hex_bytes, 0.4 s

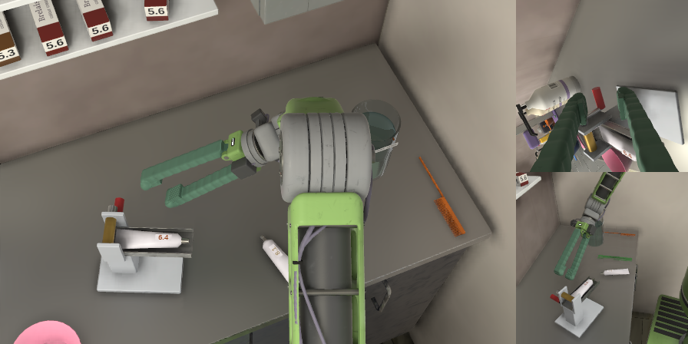R -172 1235 654, -80 60 -4, 60 78 -15, 48. Camera 1388, 1 87 49, 100 -1 0

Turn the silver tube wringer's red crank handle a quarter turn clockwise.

76B77291B76F7C5694A7B
